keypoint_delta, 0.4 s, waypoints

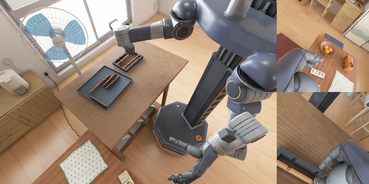R -99 716 860, 0 100 -1, 76 0 -65, 7, tips 15 31 125, 16 63 125, 7 44 75, -10 40 66, -21 39 59. L 88 509 76, -82 50 26, 12 -31 95, 96, tips 15 12 123, 21 -106 124, 4 -106 125, -13 -107 122, -28 -104 102. Base. Camera 815, -4 82 57, 100 5 0

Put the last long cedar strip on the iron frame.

R496486532457487534466499551t500500499i500500500m500500500r500500499l501500500 L500500500500500500500500500 B500500500
